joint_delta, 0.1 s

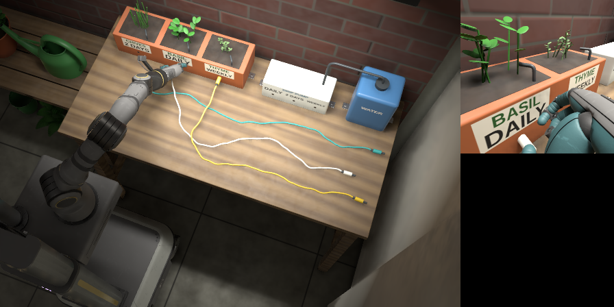R joints 44 42 41 103 52 -24 -10, 634 -96 926, 58 36 -73, 51 -86 -2, 17, tips 14 19 90, 14 61 92, 5 36 62. Torso joints 545. Base. Camera -225 -666 2570, 35 15 -93, 36 -93 -1

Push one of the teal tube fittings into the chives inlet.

R608525569529337593514501t500500500i500500500m499500500 B500500500
